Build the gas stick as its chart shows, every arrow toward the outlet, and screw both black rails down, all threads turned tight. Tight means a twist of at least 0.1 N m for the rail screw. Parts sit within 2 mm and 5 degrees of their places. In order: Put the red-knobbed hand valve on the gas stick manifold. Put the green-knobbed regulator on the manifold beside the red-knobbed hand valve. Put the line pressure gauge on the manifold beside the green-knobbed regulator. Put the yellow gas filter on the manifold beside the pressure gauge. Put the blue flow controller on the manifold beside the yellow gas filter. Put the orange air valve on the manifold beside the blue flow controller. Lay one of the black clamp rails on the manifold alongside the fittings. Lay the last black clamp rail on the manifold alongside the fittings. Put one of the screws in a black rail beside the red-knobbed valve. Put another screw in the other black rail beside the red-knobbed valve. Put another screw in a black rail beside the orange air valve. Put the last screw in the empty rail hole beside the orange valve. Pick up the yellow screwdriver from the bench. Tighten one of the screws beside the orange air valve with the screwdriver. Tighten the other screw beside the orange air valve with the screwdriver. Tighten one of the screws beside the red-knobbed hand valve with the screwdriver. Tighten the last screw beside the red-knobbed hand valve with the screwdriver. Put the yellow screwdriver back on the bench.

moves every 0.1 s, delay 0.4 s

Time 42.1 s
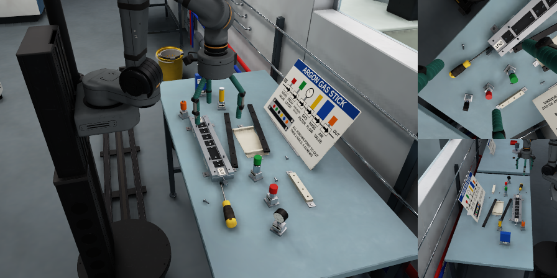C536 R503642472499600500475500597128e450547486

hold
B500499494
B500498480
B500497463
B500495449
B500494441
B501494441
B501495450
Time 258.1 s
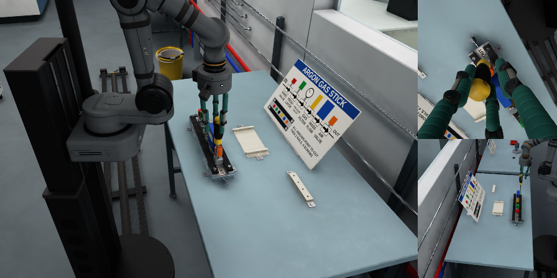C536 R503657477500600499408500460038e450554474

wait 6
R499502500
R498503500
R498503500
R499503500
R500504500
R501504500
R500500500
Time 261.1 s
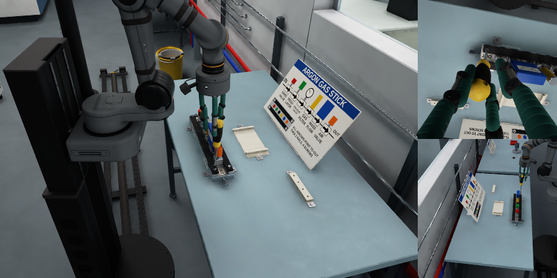C536 R502658478501600499413501549038e450554480

R501503502500559501500
R502503502500559501500
R502503501501559501500
R501503500501559500500
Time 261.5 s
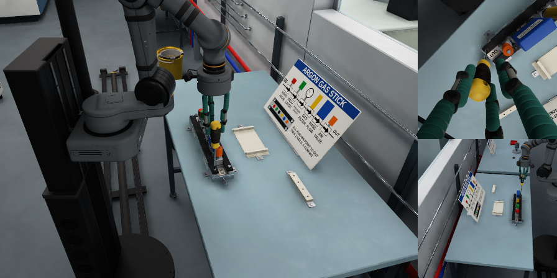C536 R502658478500600500485500599038e452554486

R501503500501559500500
R502503500501559500500
R502503499501559500500
R502502499501559500500
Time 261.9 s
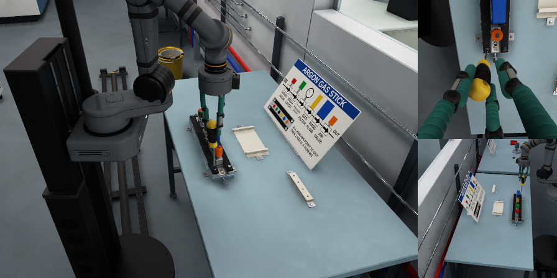C536 R503658478500600500567500574038e454554491

R501502499501559500500
R501502498501559499500
R500502498501559499500
R500502498501559499500
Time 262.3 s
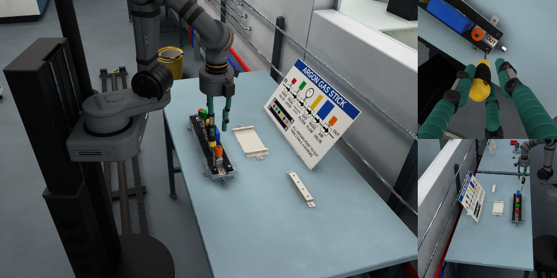C536 R504658478500600500600500494038e456554494

R500502499500555500500
R501502499500534500500
R501502500500512499500
hold
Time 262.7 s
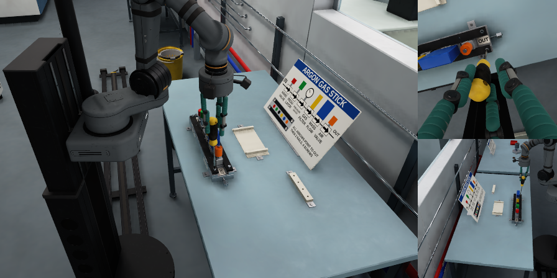C536 R504658477500600501558501418038e457554497

R501502500
hold
hold
R501498500
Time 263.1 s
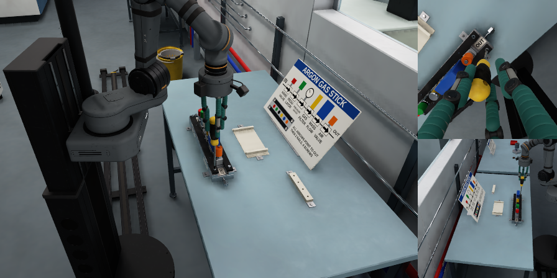C536 R503658477500600501519501402038e457554498

R501495500500494499500
R502495501500473499500
R501498502500452500500
R500500502499443500500
R500500502500441500500
R499500502500441500500
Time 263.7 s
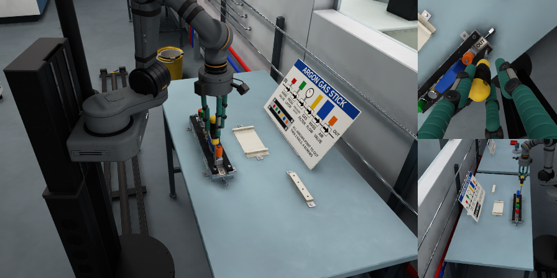C536 R504657477501600500528500404038e456554498

R499500502500442500500
R499500502500442500500
R499500502500442501500
R498500501500442500500e498500496
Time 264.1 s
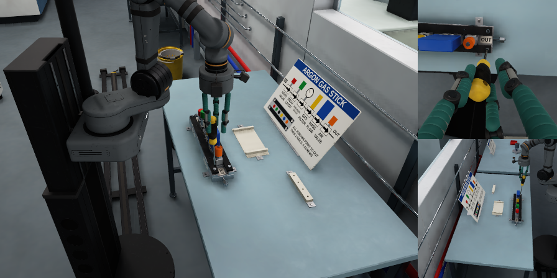C536 R504657478500600501591500459038e456554496

R498500500500441500500
R497500500499441500500e498500498
R498500500499441500500e500500506
R498500500500442500500e501500510
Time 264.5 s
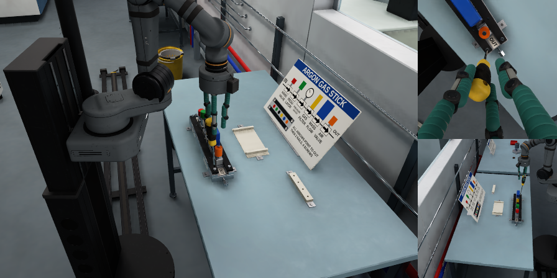C536 R503657478499600500589500545038e454554494

R498499499499442501500e502500509
R498499498499441501500e501500505
R499500498499441500500e500500503
R500500497499441500500e499500502
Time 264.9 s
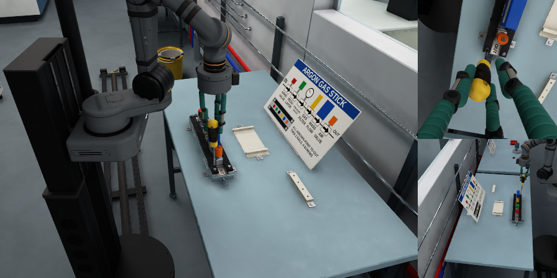C536 R502657478500600500520500598038e453554494

R499500498499442500500e501500502
R500500498499442500500
R501500498499441500500e501500499
R501500497499441500500
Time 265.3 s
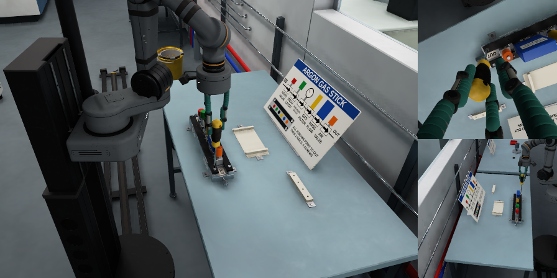C536 R502657478500600500436500577038e454554496

R501500498500447500500
R501500499500469500500
R501500500500490500500
hold
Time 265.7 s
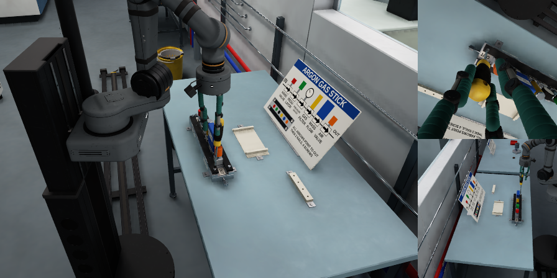C536 R502657477500600499400500499038e454554496

hold
hold
hold
hold
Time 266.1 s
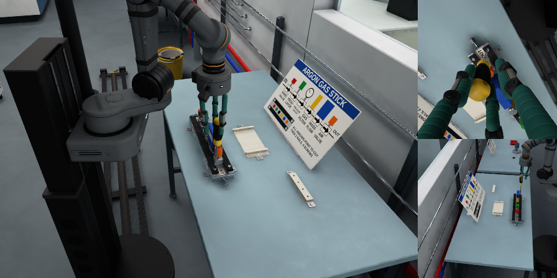C536 R502657476501600500408500460038e453554494

hold
hold
hold
hold
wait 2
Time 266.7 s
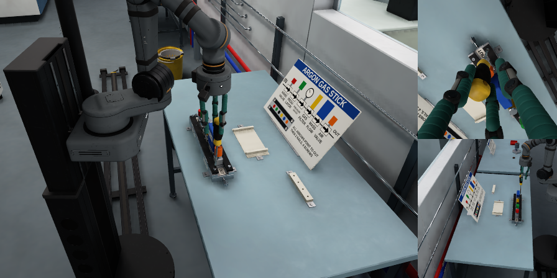C536 R502657476501600500408501461038e453554495

hold
R499502500
R499504501
R499504501
R499505501500504500500
R499505501500525501500
R499505502501547501500
R499505502501557501500
R499504501500559500500
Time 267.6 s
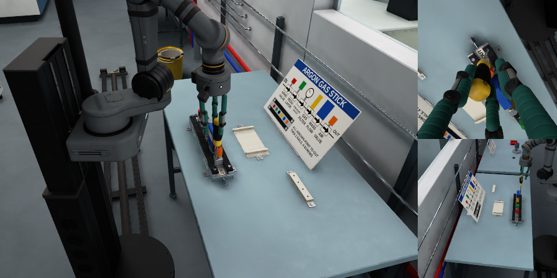C536 R502658477501600499408501461038e453554495

R499503502500559500500
R499503502500559501500
R500503501500559501500
R500503501501559501500
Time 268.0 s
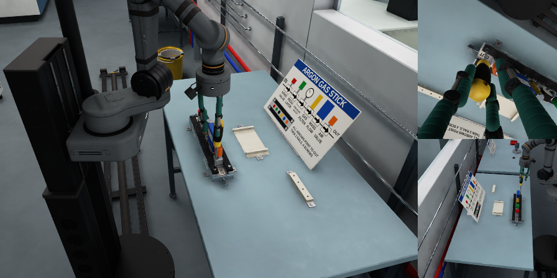C536 R502658477500600500402500519038e454554496

R500503501501559501500
R501503502501559501500
R501503502501559501500
R501503501501559501500
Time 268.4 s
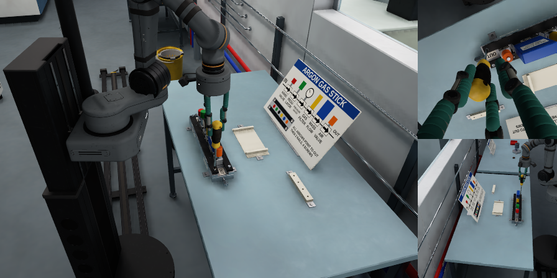C536 R502659478500600499453501588037e455554499

R501503501501559501500
R501503500501559500500
R501503500501559500500
R501503500501559500500
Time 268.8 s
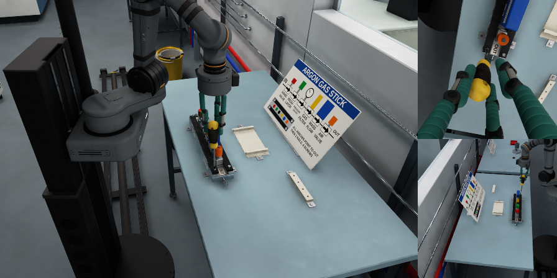C536 R503659479500600500539500592037e456554500

R501503499501559500500
R501503499502559500500
R501503498501559500500
R500503499501559499500
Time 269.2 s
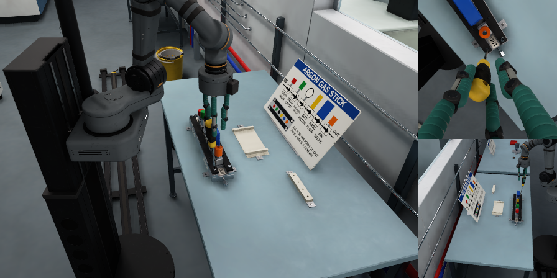C536 R503659478500600500596500527037e457554500

R499502499501559499500
R500502499501555499500
R501502499500534500500
R501502500500512500500
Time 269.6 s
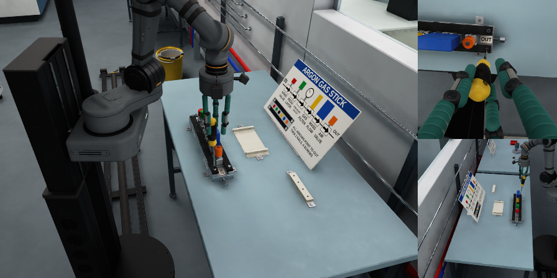C536 R504659477500600500581501442037e458555500

hold
hold
hold
R501499500
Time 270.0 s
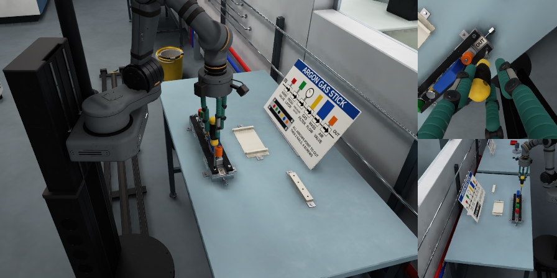C536 R503659477500600500521501402037e458555500

R501495500500496499500
R501495501500475499500
R500497502500453500500
R500500502499443500500
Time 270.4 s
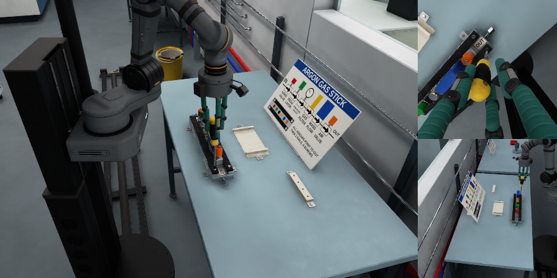C536 R503659477500600501519501402037e458555500

R501501502500442500500e500502502
R500500502500442500500
R498499502499442500500
R499499501499441500500
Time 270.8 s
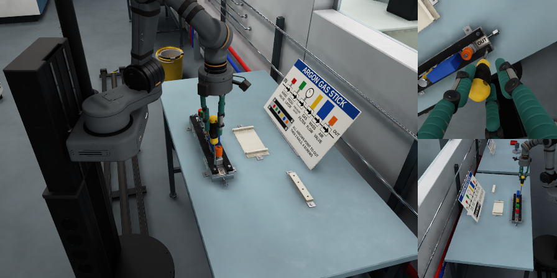C536 R504657477500600501554500416037e457555500

R499500501500441501500
R498501501500441501500
R498500501500442500500
R498500500500442500500
